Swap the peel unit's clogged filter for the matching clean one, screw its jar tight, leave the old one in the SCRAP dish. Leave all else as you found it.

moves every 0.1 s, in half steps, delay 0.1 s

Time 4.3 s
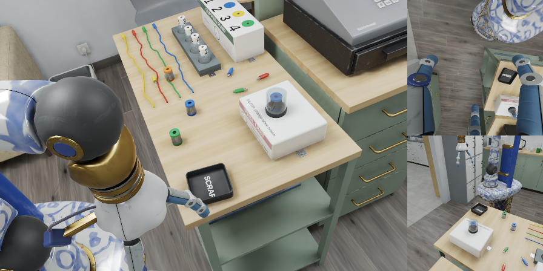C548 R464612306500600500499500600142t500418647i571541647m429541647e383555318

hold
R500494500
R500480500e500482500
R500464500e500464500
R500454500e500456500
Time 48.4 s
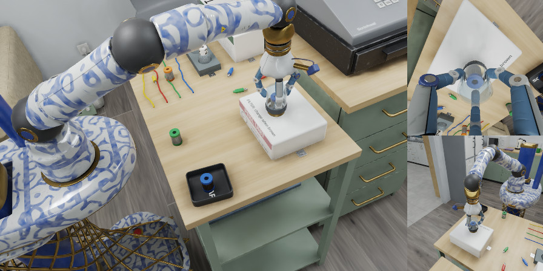C548 R524660426499600500412499453048t500468646i527516646m471517646e457582383

hold
hold
Rm533481482
hold
R500502500500504500500t500528488i467481480m536479479
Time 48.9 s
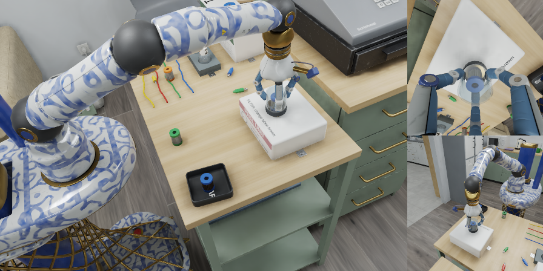C548 R524662426500600500412500453048t500469646i527516646m471518646e457583383

R500502500500522500500t500529486i465480478m538478477
R500502500500546500500t500530486i464480477
R500502500500574500500
R500502500500600500500
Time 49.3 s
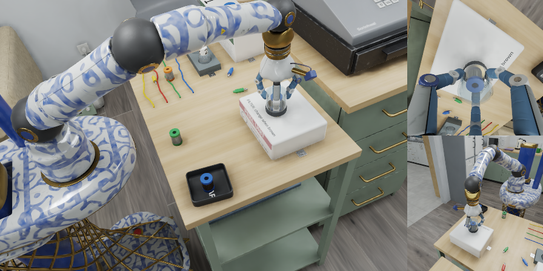C548 R524662426500600500405500470048t500469646i527516646m472518646e457582384

R500502500500612500500
R500502500500616500500
R500502500499616498500
R501502502499618498500
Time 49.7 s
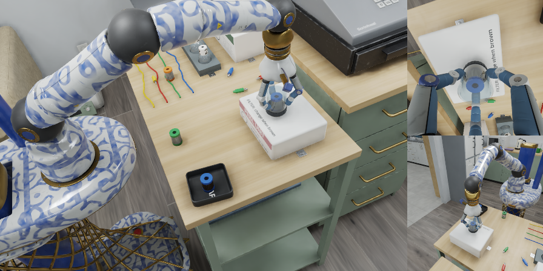C548 R524662426500600500412500547048t500469646i527516646m472518646e455579388

R503500500500618500500
R503500500500618500500i464481478m537476476
R503500500499618498500
R503500500499616498500
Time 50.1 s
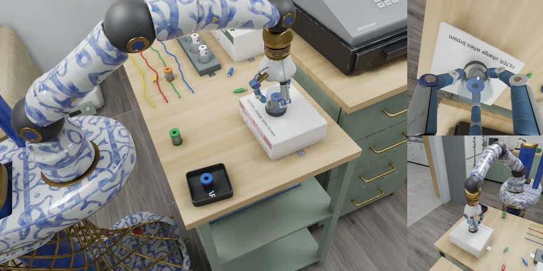C548 R524662426499600500493500600048t500469646i528516646m473518646e453576394

R504500499500618497500i462481477m536476477e495496516
R504500499500618497500
R503500498499616498500i463482478
R504500499500616500500
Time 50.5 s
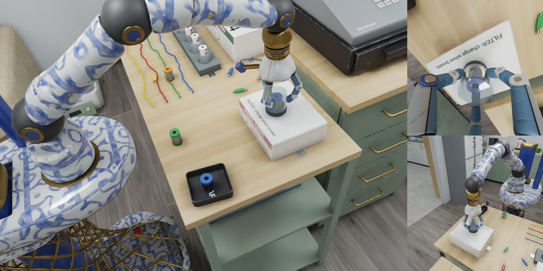C548 R524662426500600500566500575048t500469646i528516646m473518646e452575397

R503500498499618498500i462481477
R503500498499616498500
R503498498499616498500
R505498496499616498500
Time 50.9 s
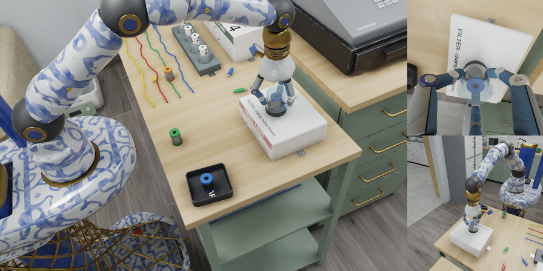C548 R524663426499600500600501497048t500469646i528516646m472518646e450575403

R502498496499616498500
R502498496499618498500
R502498496499618498500
R502498496499616498500
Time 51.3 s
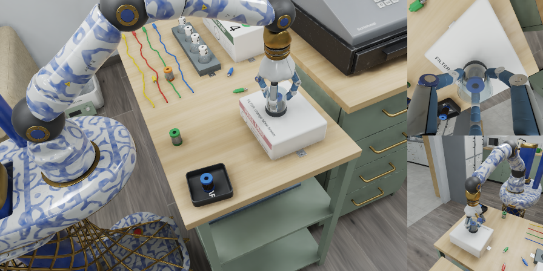C548 R524663426500600500560501420048t500468646i527516646m472517646e449574408

R502498496499618498500
R502498496499618498500
R500498497500618500500
R500496497500616500500
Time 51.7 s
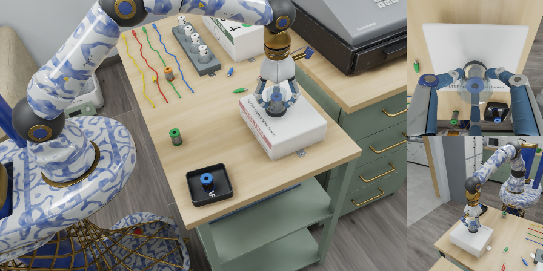C548 R524663426500600500476500403048t500469646i527516646m471517646e448575414

R500496497499614498500
R500496497499606498500t501530486i464481478m538477476
R499496498500582500500
R500496500500556500500
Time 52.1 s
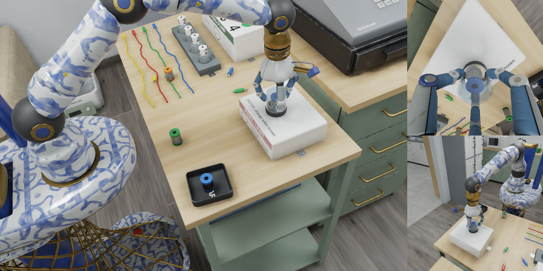C548 R524663426500600500411500454048t500469646i527516646m471517646e447576419

R500496500500528500500
hold
hold
Rt501523491i471485485m530482484
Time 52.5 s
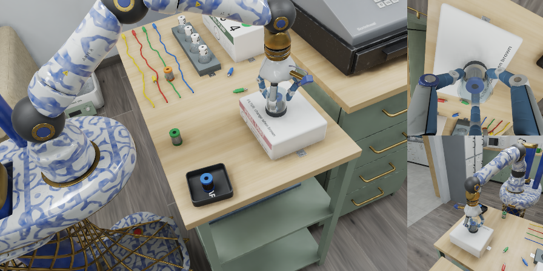C548 R524663426500600501402500479048t500469646i527516646m472517646e446577420

R502496499499496498500t500508498i489494497m511493497
R502496499499494498500t500499500i500500501m500500501
R500496500500492500500t500499500i501500500m500501500
R500498500500476500500t500498499i502500499m500501499e503496488
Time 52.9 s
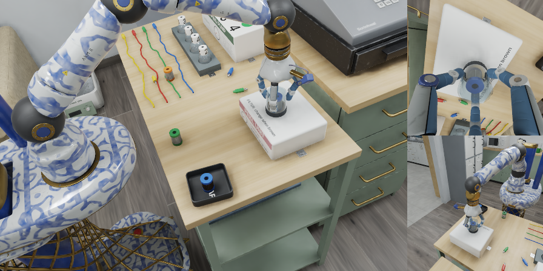C548 R524663426500600500403500476052t500467646i528518647m469518647e446577420

R500500500500454500500t500498500i502500499m499501499
R500500500500426500500t500494500i505502499m496502499
R500500500498402501500i507503500m496502500
R499500498498392501500i505502500m496502500
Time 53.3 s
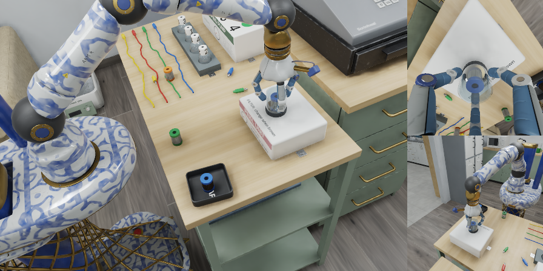C548 R524663426500600500423500437059t500463646i531519646m467520646e447576417

R499500498501388502500t500498500m499500500
R500500500501386502500
R500500500500384500500
R498500501500386500500
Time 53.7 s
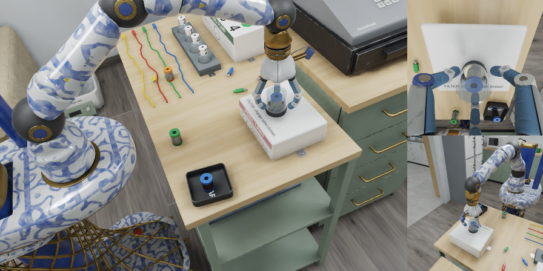C548 R524663426500600500498500400065t500460646i535520646m464521646e448575412

R500500500501386502500
R502500499501388502500
R500500500500386500500
R497500500500386500500
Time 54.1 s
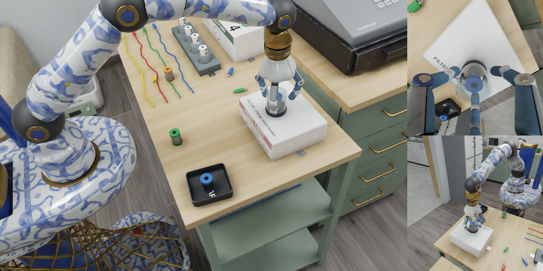C548 R524663426500600500576500435065t500460646i535520646m465520646e449575407

R500500500498388501500
R502500499498386501500
R500500500501388502500
R498500501501386502500
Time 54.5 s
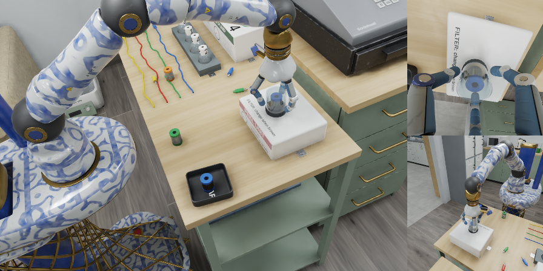C548 R524663426500600500599500516065t500460646i535520646m465520646e450575403

R500500500500386500500
R500500500498388501500
R499500498498388501500e510508473
R500500500501386502500
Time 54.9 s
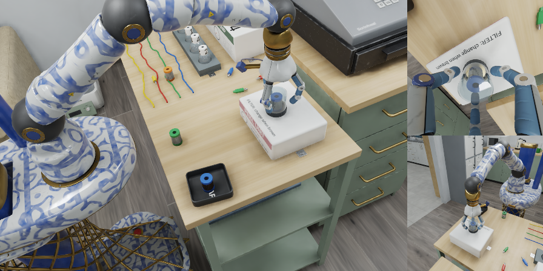C548 R524663426500600500541500591065t500460646i535520646m465520646e452576396

R500500500501386502500
R500500500500386500500
R498500501500386500500
R499500498500388500500
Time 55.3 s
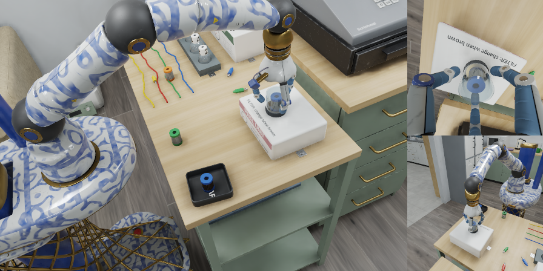C548 R524663426500600500466500594065t500460646i535520646m465520646e454577392

R500500500500388500500
R500500500498386501500
R500500500498388501500
R500500500501390502500
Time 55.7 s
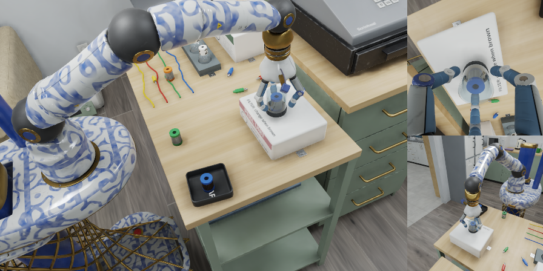C548 R524663426500600500403500524065t500460646i535520646m465520646e455580387

R500500500501396502500
R500498500500418500500
R500500500500446500500
R498500501500474500500
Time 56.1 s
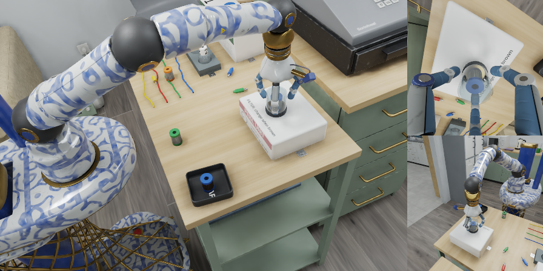C548 R524663426500600500406500466065t500460646i535520646m465520646e456582384

R500500500500492500500
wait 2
Rt500502500i498499500m502499500
Rt500504500i496498500m504498500
hold
